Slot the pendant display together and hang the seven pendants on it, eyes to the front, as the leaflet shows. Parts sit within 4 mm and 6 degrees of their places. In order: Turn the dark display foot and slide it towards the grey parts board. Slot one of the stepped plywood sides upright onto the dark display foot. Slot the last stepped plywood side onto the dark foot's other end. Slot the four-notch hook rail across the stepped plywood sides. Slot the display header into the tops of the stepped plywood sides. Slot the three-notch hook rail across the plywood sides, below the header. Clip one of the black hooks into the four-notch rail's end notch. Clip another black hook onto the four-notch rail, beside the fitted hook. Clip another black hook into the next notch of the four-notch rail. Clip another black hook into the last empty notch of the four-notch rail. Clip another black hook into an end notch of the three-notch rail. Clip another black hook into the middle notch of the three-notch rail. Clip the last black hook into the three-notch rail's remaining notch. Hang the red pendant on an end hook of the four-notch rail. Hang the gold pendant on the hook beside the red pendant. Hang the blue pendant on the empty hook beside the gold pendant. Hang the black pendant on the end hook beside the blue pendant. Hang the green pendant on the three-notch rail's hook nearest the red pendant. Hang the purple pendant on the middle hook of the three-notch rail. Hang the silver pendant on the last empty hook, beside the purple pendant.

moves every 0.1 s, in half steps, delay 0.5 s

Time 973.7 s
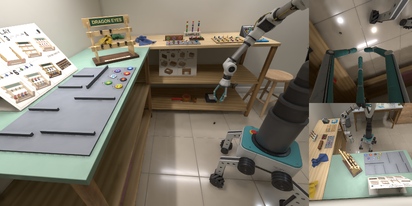C536 R634685512488599492419486443028t500480699i518510699m482510700e690537526

R502562497e508572498
R503558495501500498500e509568501
R502554497e507566505
R502556497e507566505
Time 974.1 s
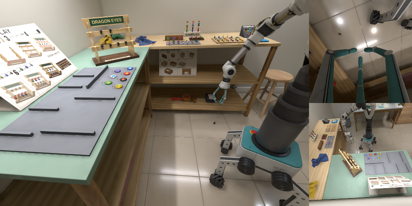C536 R635693511489599491419486443028t500480699i518510699m482510700e693546526

R503558499e507566505
R502556497e507564505
R502552497e505562506
R502554497e505564506
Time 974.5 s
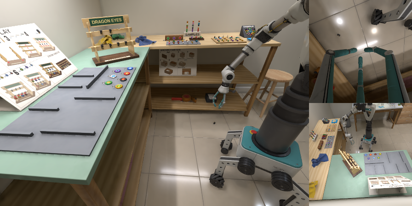C536 R635703511490599491419486443028t500480699i518510699m482510700e694557526

R501554498e505564506
R502558497e504566505
R501554498e504564505
R501552498e504562505
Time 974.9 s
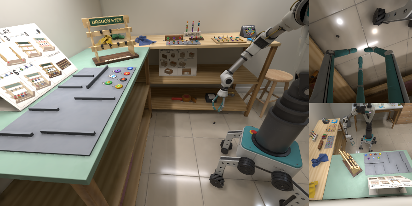C536 R636712511490599491419487443028t500480699i518510699m482510700e695567527

R499550497500500500500e504560505
R501550498e504560505
R501552498e504562505
R501554498e504564505
